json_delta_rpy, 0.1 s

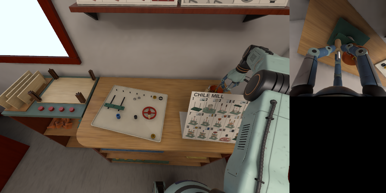R 603 -302 143, 1 1 -100, -7 100 1, 16, tips 0 -15 146, 15 9 146, -13 8 146. Base. Camera 46 214 701, 63 3 -77, 5 -100 0

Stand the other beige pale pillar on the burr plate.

{"arm": {"position": {"x": 0.2, "y": 0.0, "z": -0.6}, "grip": 0.00}}
